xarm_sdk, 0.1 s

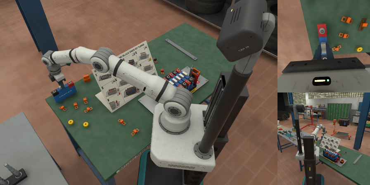R 763 -219 112, -1 0 -100, -74 67 1, 16. Base. Camera 167 630 1117, 8 -64 -76, -99 -11 -1
arm.set_servo_cartesian([763.2, -219.1, 112.4, 179.5, -0.1, -132.0])
arm.set_gripper_position(122)
base.move(0.0, 0.0, 0.0)

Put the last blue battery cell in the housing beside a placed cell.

arm.set_servo_cartesian([756.0, -211.4, 166.0, 179.9, 0.2, -133.0])
arm.set_gripper_position(61)
base.move(-0.1, 0.0, 0.0)
